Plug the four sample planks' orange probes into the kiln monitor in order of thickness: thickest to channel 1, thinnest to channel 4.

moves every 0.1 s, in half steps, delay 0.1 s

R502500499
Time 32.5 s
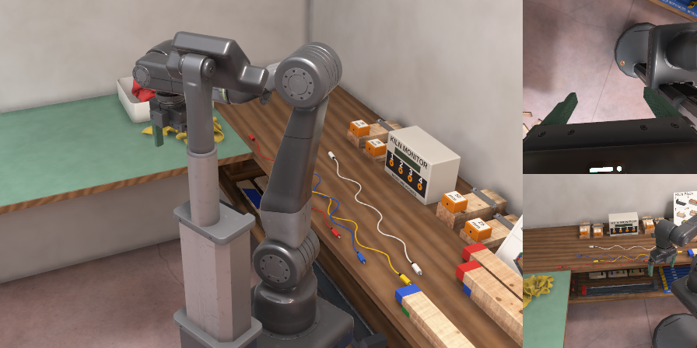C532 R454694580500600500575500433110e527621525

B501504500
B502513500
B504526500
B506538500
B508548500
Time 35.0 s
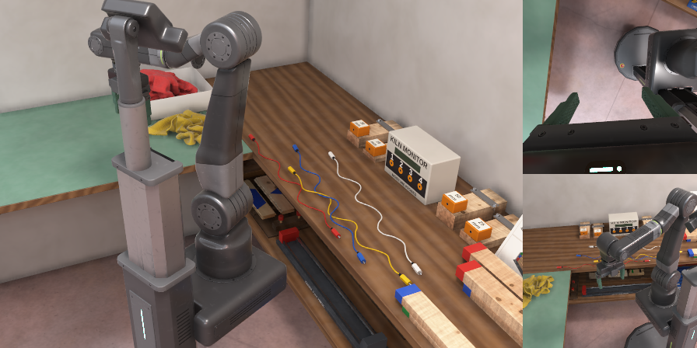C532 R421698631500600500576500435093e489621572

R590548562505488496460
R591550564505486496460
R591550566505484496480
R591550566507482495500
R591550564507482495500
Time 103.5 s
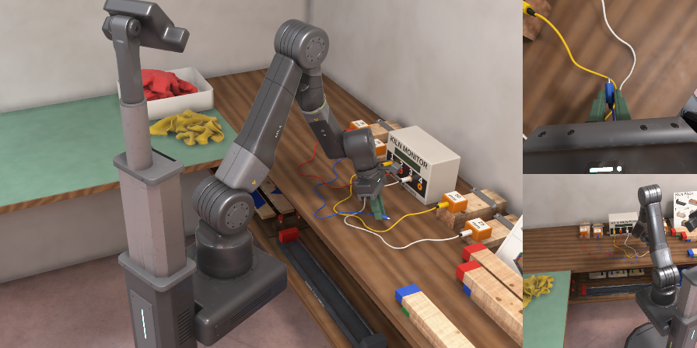C532 R589773626530594484453500412014e528640616

R545494573500440500500
R545496575500440500500
R549496578500440500500
R555500584500444500500
R558504585502450499500
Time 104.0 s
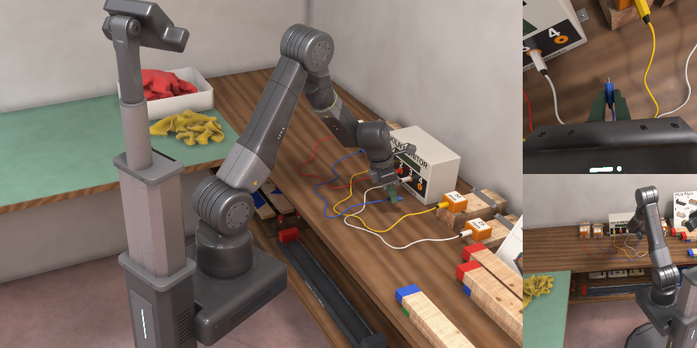C532 R603772648534594505514500401014e532645621

R546508564502464499500
R530508534500482500500
R516504513
R505500502499498498500
hold
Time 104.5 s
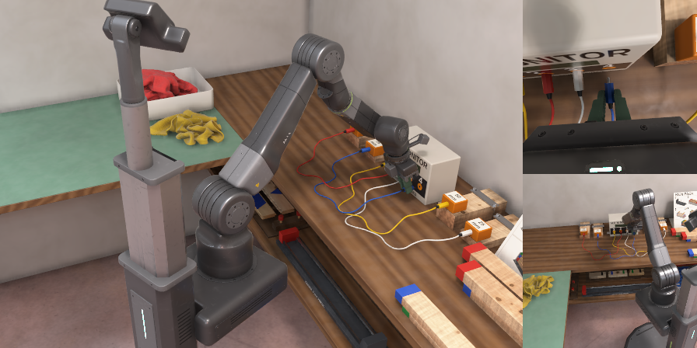C532 R614774663531594514540500409014e538652626

hold
hold
hold
R507498502
R516498503
R516500503
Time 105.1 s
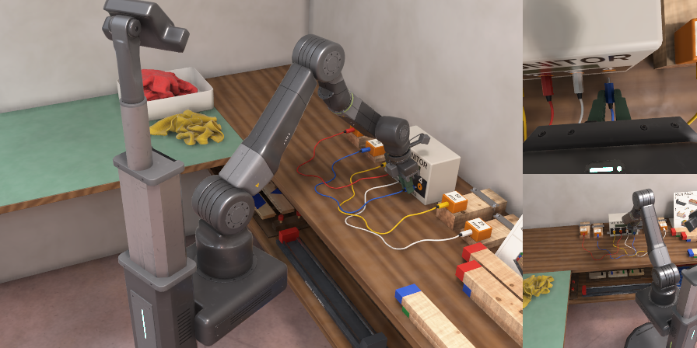C532 R616774663531594514541500409014e539652626

R512498504
R513496506
R515498507
R521498509502500499500
R523498510
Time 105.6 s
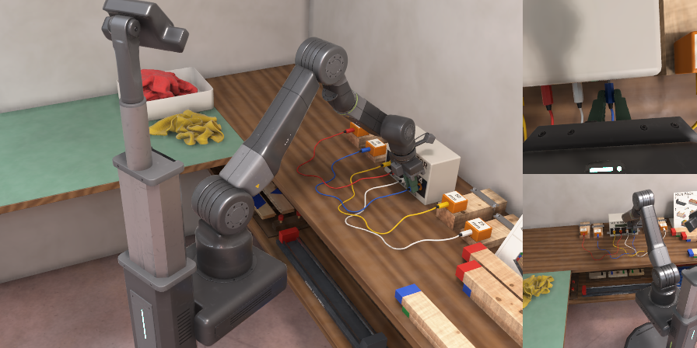C532 R619774664530594513541500409014e541655627

hold
R510498505
R503498501
R495498498
R492498497
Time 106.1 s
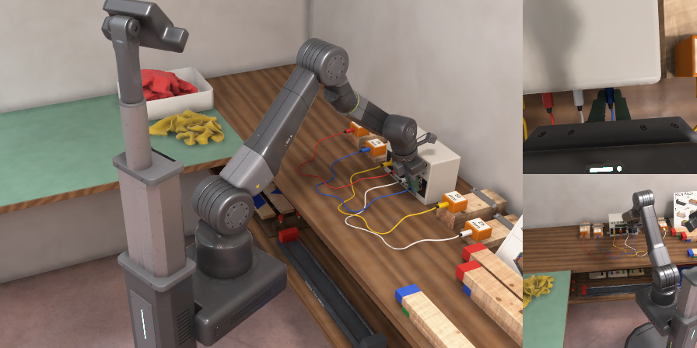C532 R620774665531594514541500409014e542655627

hold
hold
R497496499500500500500
hold
hold
hold
R497498499
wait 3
R497498499500500500514
hold
hold
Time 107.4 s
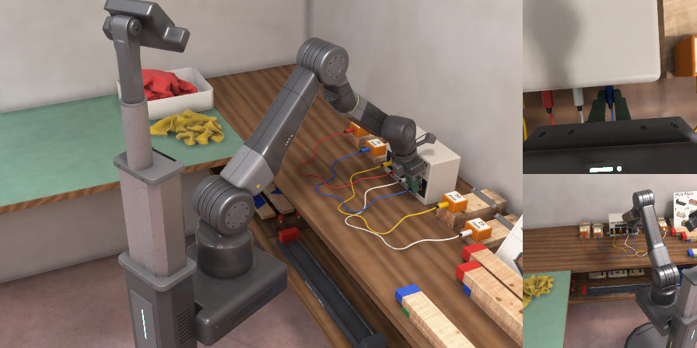C532 R620774665531594514541500409014e541655627

hold
hold
hold
R497494499
R490480495
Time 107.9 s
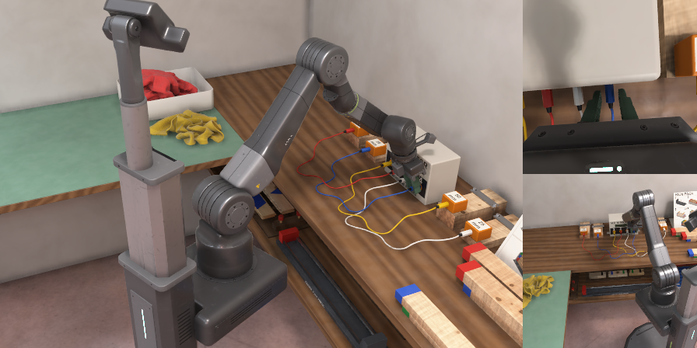C532 R620774665531594514541500409028e541655627

R482460492
R469432486
R458414480
R453408477
R454414479
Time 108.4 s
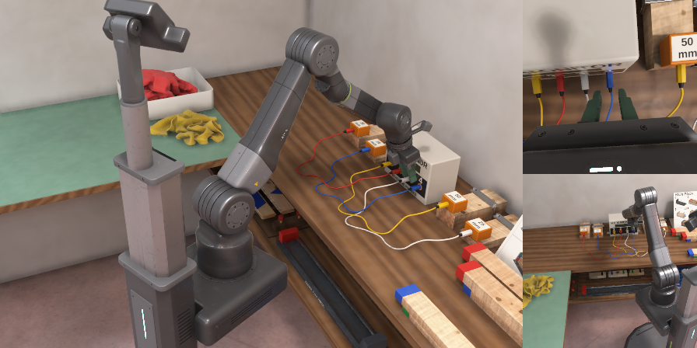C532 R614760662532594515541500409028e532645621

R464434484
R477458490
R490480495
hold
hold
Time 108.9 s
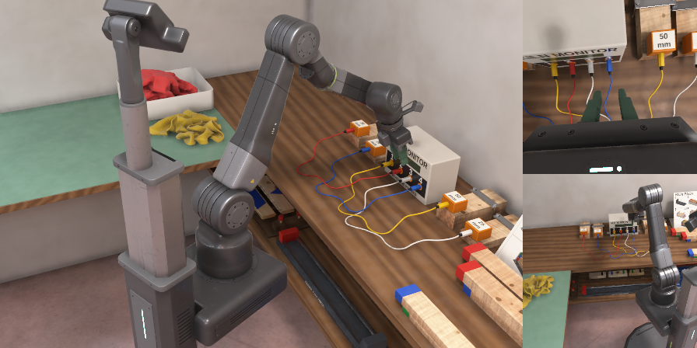C532 R606745658532594514541500409028e522636613

hold
hold
hold
hold
hold
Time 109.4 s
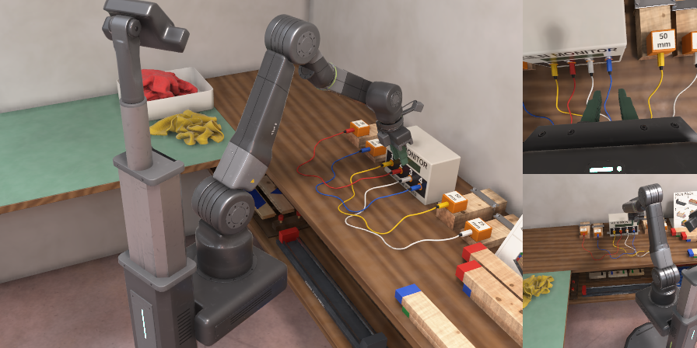C532 R606745658531594514541500409028e522636613

hold
hold
hold
hold
hold
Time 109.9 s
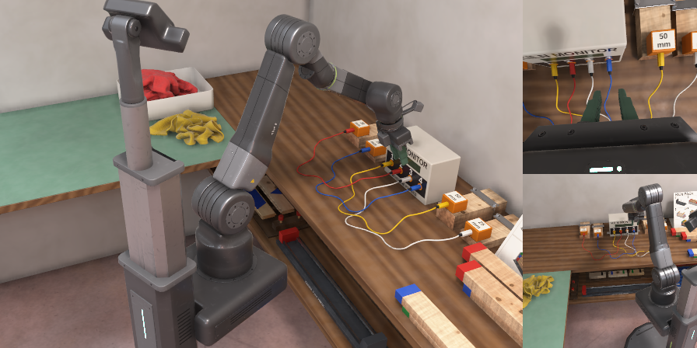C532 R606745658531594514541500409028e522636613

done
